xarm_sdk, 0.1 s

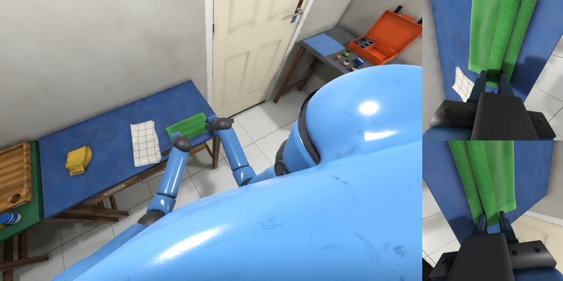R 558 -284 818, 64 0 -77, 77 0 64, 28. L 557 -78 819, 64 0 -77, -77 0 -64, 28. Base. Camera 87 -32 1613, 41 -23 -88, -50 -87 0
right.set_servo_cartesian([558.3, -283.8, 817.9, 140.1, -0.1, 90.2])
right.set_gripper_position(257)
left.set_servo_cartesian([557.1, -77.9, 819.2, -140.2, 0.1, -90.1])
left.set_gripper_position(256)
base.move(0.0, 0.0, 0.0)

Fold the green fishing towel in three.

right.set_servo_cartesian([545.4, -284.5, 825.6, 140.0, -0.1, 90.2])
left.set_servo_cartesian([541.1, -78.0, 828.9, -140.2, 0.1, -90.1])
